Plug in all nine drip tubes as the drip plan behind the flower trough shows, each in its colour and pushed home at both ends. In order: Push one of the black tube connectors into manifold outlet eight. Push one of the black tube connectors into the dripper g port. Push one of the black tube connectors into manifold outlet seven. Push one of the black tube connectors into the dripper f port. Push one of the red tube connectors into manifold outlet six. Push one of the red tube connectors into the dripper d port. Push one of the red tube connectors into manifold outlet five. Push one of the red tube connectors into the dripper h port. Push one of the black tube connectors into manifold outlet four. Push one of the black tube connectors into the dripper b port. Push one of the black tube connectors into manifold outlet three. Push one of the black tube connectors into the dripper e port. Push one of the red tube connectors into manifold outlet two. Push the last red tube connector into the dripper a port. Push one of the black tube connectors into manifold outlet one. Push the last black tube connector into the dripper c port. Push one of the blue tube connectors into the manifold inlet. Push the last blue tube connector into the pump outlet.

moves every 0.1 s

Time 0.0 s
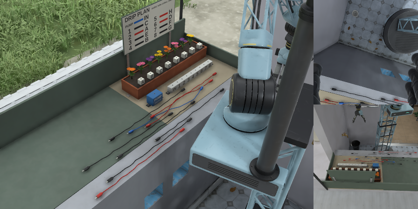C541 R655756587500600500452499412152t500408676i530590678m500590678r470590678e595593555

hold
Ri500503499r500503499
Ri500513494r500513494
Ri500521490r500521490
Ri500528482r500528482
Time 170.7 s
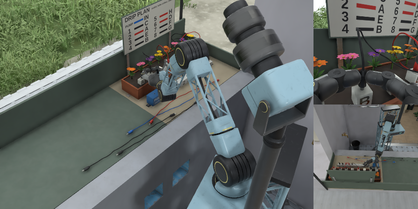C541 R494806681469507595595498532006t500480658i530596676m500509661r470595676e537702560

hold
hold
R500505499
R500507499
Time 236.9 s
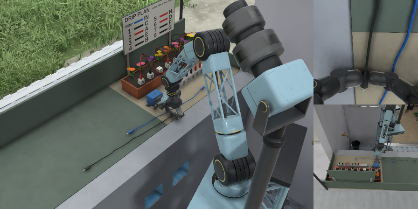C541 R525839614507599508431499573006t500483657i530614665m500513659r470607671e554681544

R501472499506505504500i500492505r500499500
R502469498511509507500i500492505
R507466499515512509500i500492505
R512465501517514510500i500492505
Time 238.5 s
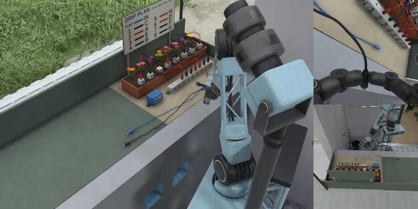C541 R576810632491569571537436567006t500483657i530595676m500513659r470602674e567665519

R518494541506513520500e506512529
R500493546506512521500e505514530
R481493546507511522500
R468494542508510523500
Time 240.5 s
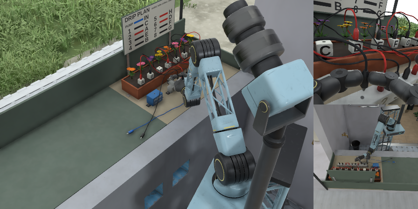C541 R535820684478511597597493523006t500483657i530595676m500513659r470602674e554707570

R501508499500502505500
R500510499
R500509499
R500506499
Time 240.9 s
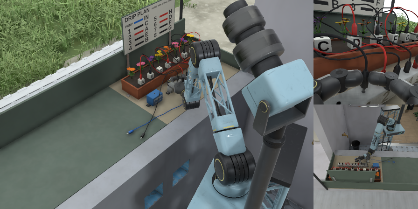C541 R535824684479510597598497521006t500483657i530595676m500513659r470602674e554710573

R500505500
R500505500
R499505500
hold
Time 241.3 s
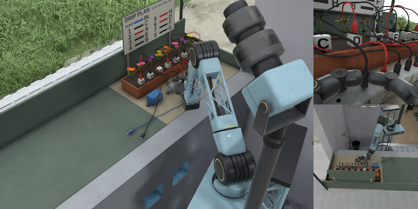C541 R535826684479510597598497521006t500483657i530595676m500513659r470602674e554711574

R500503500
hold
hold
hold
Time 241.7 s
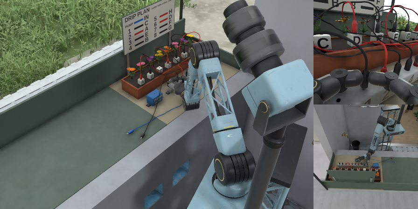C541 R535826684479510597598497521006t500483657i530595676m500513659r470602674e554711574

R500505499
R500507499
R500509500
R500510500
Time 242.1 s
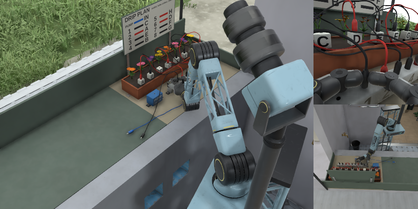C541 R535827684479509597598497521006t500483657i530595676m500513659r470602674e554712574

R500511500
R500512500
hold
hold
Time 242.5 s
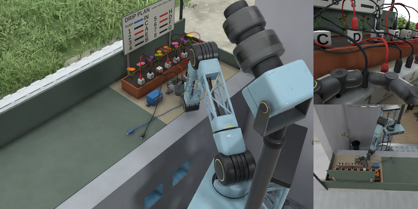C541 R535828684479509597598497521006t500483657i530595676m500513659r470602674e554714575

R500502499
R499498499
R499497499
hold
hold
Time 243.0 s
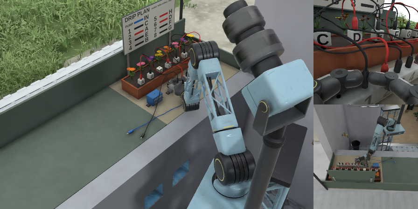C541 R535828684479510597598497521006t500483657i530595676m500513659r470602674e554713574

R500499499
R500501499t500511493m500480488r500505497
Rt500504498m500493497r500502499
Rt500499500m500499500r500501500
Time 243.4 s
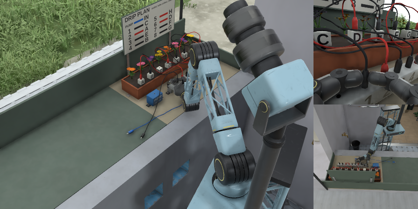C541 R535828684479510597598497521007t500483657i530595676m500513659r470603674e554713575

R500500500m500500499r500499500
R499499500m500500499
R499498500t500499499m500500499r500498501
R500497498t500497500i500505498m500503500r500501500
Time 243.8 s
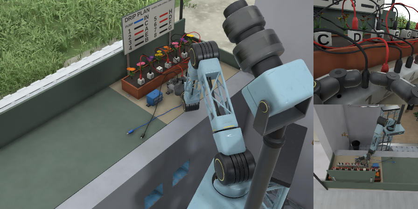C541 R535827684479510597598497521011t500482657i530595676m500516660r470601674e554713574

R503495489t500493501i500513494m500506500r500508495
R505492478t500494501i500517491m500507500r500514491e498486490
R507483468496500500500t500497501i500516490m500504501r500518487e496471477
R508474464492499501500i500516489m500501500r500515489e503457466
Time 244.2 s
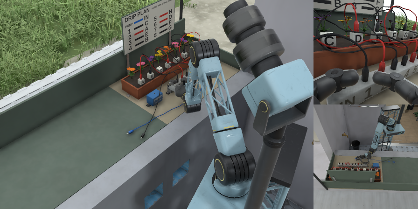C541 R536824675479512597598497521022t500476658i530610668m500522660r470613667e553706569

R507469465488499502500i500513490r500510491
R504471469486499502500i500510492r500506495
R500473472485499501500r500504496
R496475468483499502500
